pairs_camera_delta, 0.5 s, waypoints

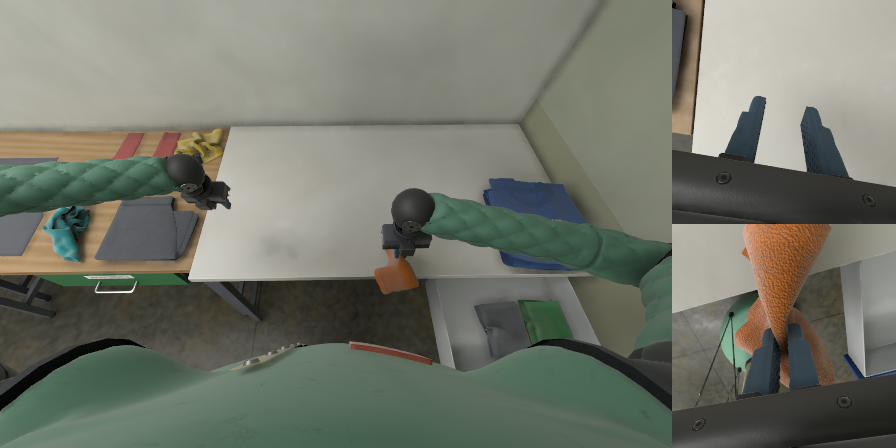R 175 79 731, 8 52 85, 100 -4 -7, 9. L -352 -58 824, 0 29 96, 100 0 0, 33. Base. Head 0 58. Camera 1674, 0 -52 -85

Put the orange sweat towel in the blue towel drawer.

R: position x=+95 y=+128 z=-18 rotation rx=-0.2 ry=-2.5 rz=+1.3 grip=-4 | L: position x=+0 y=+0 z=+0 | base forward=+0 left=+0 turn_left=+0.0 | head pan=+0.1 tilt=+0.0
